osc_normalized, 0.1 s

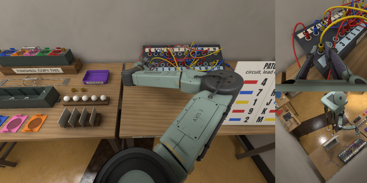R 846 -103 923, 82 -53 -22, -58 -75 -33, 22. Base. Head -2 47. Camera 236 -3 1313, 68 -2 -73, -3 -100 0

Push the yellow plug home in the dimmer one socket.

[-0.006, -0.006, 0.021, 0.000, 0.000, 0.000, 0.51, 0.000, 0.000, 0.000, 0.000, 0.000]
